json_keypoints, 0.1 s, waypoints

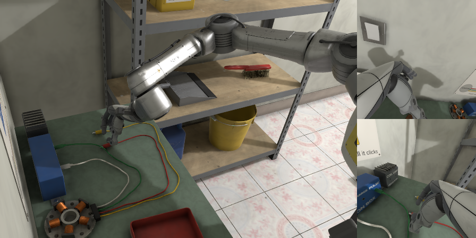R 704 -374 46, 40 13 -91, 31 -95 0, 12, tips 16 31 122, 18 71 124, 6 47 80, -11 43 71. L 607 259 341, 36 -65 -67, -86 -50 3, 104, tips 9 10 133, 25 -112 135, 6 -113 135, -11 -113 131. Camera 697 415 768, -20 -75 -63, -98 18 10
{"right": {"points": [656.4, -389.9, 155.1, 699.3, -359.2, 46.2, 709.3, -389.7, 46.2], "thumb": [16.4, 30.9, 122.2], "index": [18.1, 71.0, 123.7], "middle": [6.3, 47.2, 79.9], "ring": [-10.6, 43.4, 71.1]}, "left": {"points": [564.2, 337.7, 420.7, 553.4, 228.1, 342.7, 660.4, 290.2, 338.8], "thumb": [8.8, 9.9, 133.1], "index": [24.9, -112.5, 134.8], "middle": [6.5, -112.5, 135.3], "ring": [-11.4, -113.3, 131.3]}}

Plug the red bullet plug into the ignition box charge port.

{"right": {"points": [642.0, -393.0, 149.0, 684.0, -362.9, 39.6, 693.5, -392.4, 39.5], "thumb": [16.6, 30.8, 122.7], "index": [18.0, 70.7, 123.6], "middle": [6.2, 47.4, 80.2], "ring": [-10.7, 44.2, 70.3]}, "left": {"points": [564.4, 337.8, 420.7, 553.8, 228.3, 342.5, 660.7, 290.4, 338.7]}}
